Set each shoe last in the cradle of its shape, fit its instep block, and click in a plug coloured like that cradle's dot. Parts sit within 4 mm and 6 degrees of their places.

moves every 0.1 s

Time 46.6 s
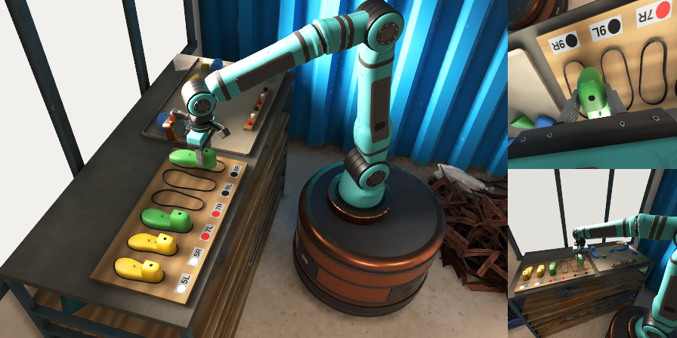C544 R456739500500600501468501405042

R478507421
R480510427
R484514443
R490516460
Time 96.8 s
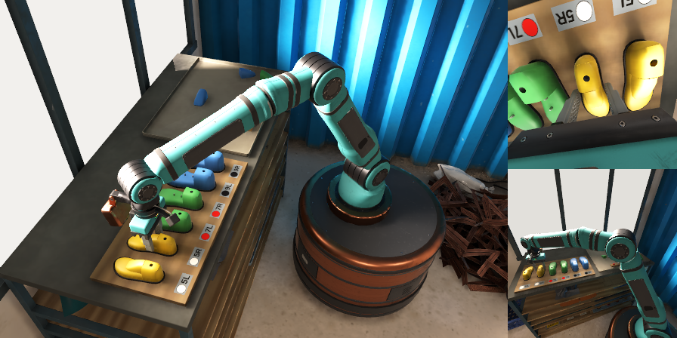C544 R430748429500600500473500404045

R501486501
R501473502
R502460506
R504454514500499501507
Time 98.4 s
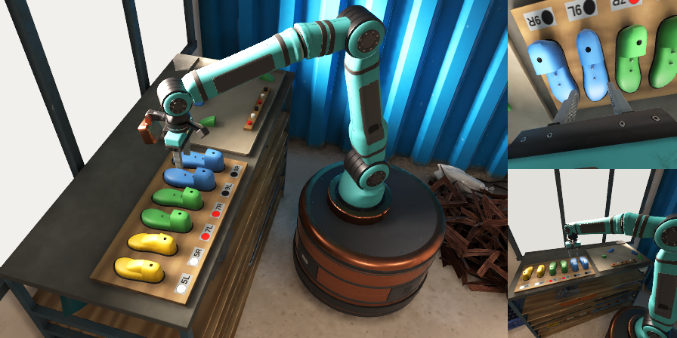C544 R442733495500600499477499403052

R519506584
R519506584501498500500
R518505584
R518506584501498500500
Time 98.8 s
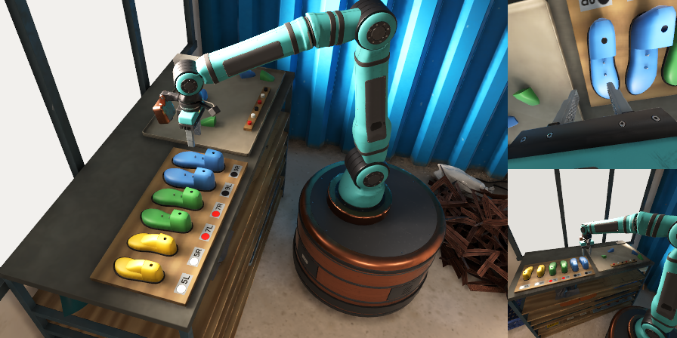C544 R448736526500600499479499402052

R518506584
R518507583
R518509580501499500500
R516511574
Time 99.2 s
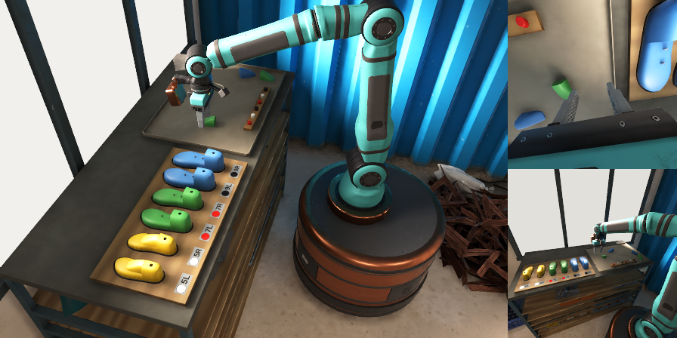C544 R453739554500600499480499402052

R513515558501499500500
R509516540
R505512522
hold
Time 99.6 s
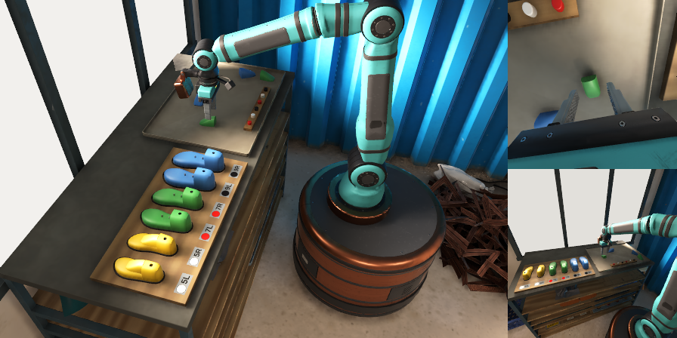C544 R456744570500600499481499402052

R501501503
hold
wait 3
R501499499
hold
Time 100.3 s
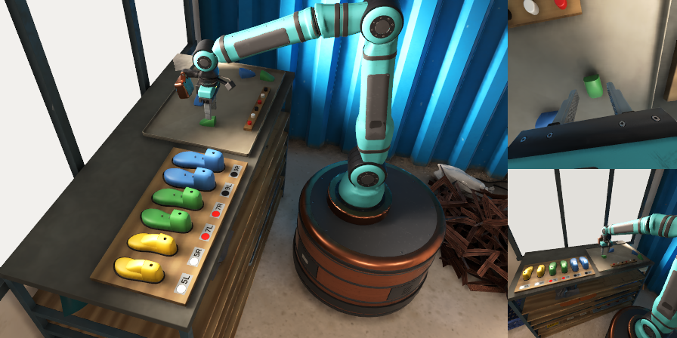C544 R456745571500600500481500402052

hold
hold
R501506500
R500514500
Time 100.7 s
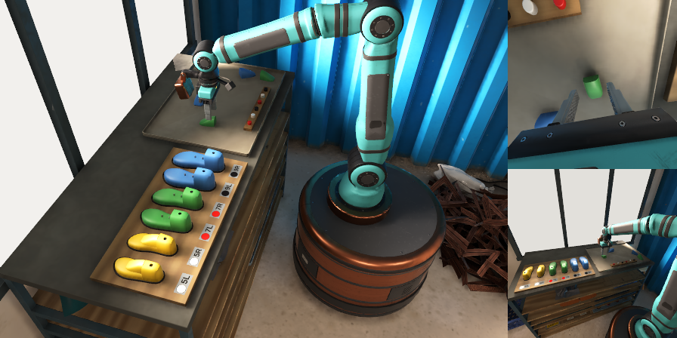C544 R457746570500600500481500402052

R500522500
R500524500
R501521500
R501515500
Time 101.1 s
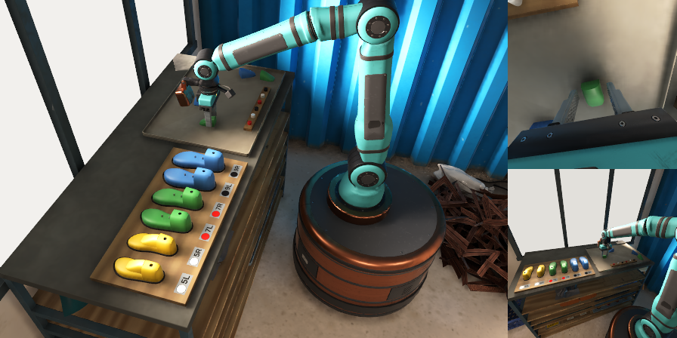C544 R456754570500600500481500402052

R502508500
R501503501
hold
R501499500500500500468
